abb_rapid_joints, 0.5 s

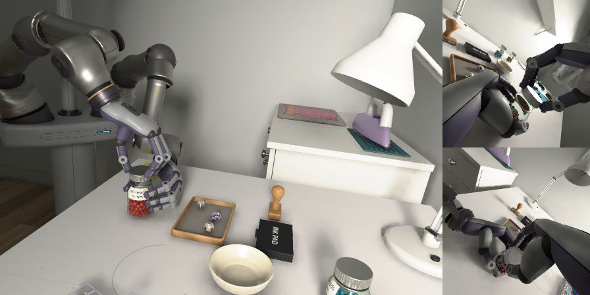R joints -15 69 35 5 52 -42, 719 -38 111, 0 1 -100, 64 77 1, 40, tips 15 25 136, 25 79 138, 6 83 137, -14 76 133. L joints -9 73 87 -25 -51 75, 724 -39 54, 31 -93 -20, -95 -32 2, 47, tips 17 -18 137, 25 -81 138, 5 -83 138, -15 -85 134. Camera 1306 -309 374, -73 61 -31, 62 78 9
T_ROB_R: MoveAbsJ [-14.6,68.6,34.7,4.6,52.1,-41.8], vmax, fine, tool0;
T_ROB_R: g_MoveTo 39.6;
T_ROB_R: Set_thumb [15.3,25.1,136.3];
T_ROB_R: Set_index [25.0,79.5,137.7];
T_ROB_R: Set_middle [5.5,83.0,137.4];
T_ROB_R: Set_ring [-14.0,76.1,133.3];
T_ROB_L: MoveAbsJ [-9.1,72.9,87.1,-24.7,-51.2,75.0], vmax, fine, tool0;
T_ROB_L: g_MoveTo 47.3;
T_ROB_L: Set_thumb [17.1,-18.3,136.6];
T_ROB_L: Set_index [25.2,-81.3,137.9];
T_ROB_L: Set_middle [5.5,-82.9,137.9];
T_ROB_L: Set_ring [-14.8,-85.1,133.7];

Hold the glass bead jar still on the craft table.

T_ROB_R: MoveAbsJ [-15.1,67.1,41.6,0.8,45.7,-34.6], vmax, fine, tool0;
T_ROB_R: g_MoveTo 24.1;
T_ROB_R: Set_thumb [20.2,58.1,126.3];
T_ROB_R: Set_index [24.0,59.4,132.6];
T_ROB_R: Set_middle [5.5,69.2,132.8];
T_ROB_R: Set_ring [-14.2,76.0,133.3];
T_ROB_L: MoveAbsJ [-9.1,72.9,87.0,-24.7,-51.2,74.8], vmax, fine, tool0;
T_ROB_L: g_MoveTo 32.4;
T_ROB_L: Set_thumb [16.3,-54.3,126.6];
T_ROB_L: Set_index [24.2,-60.3,132.9];
T_ROB_L: Set_middle [5.5,-68.8,133.8];
T_ROB_L: Set_ring [-13.8,-78.1,132.2];
